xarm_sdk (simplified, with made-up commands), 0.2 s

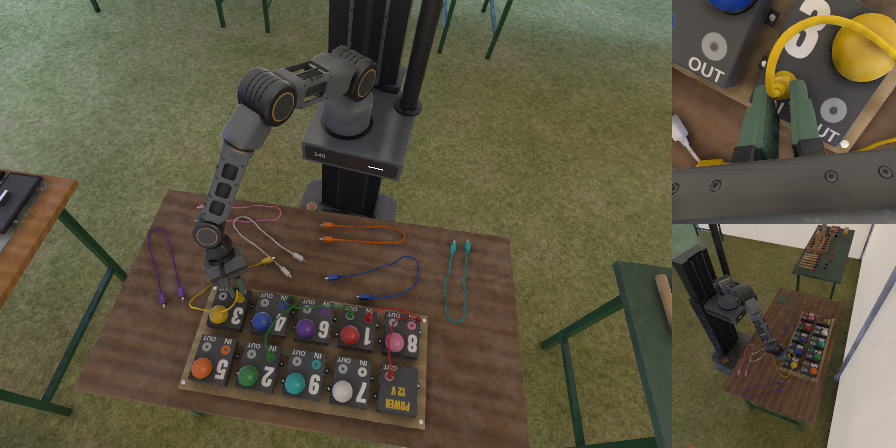R 611 -147 71, 37 35 -86, 69 -73 -1, 13. Base. Camera 952 184 1058, -52 -11 -84, -27 96 3
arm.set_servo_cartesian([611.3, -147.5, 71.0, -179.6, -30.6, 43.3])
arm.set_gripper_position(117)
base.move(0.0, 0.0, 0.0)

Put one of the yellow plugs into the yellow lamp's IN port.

arm.set_servo_cartesian([609.6, -146.1, 57.3, -179.4, -30.0, 43.2])
arm.set_gripper_position(2)
